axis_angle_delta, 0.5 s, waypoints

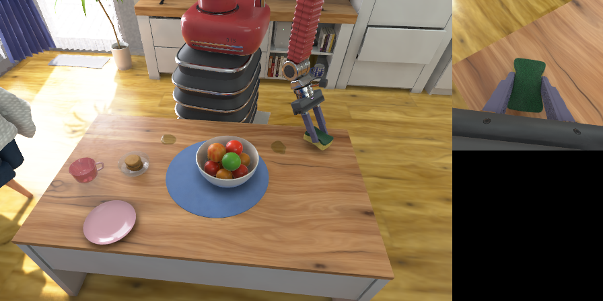R 323 492 59, 32 50 -80, 84 -55 -1, 50. Camera 1217 360 785, -69 -19 -70, -26 96 0

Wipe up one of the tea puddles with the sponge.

position: -1.1 -9.1 -0.9; rotation: -0.02 0.00 -1.00 6.3; gripper: 4.8
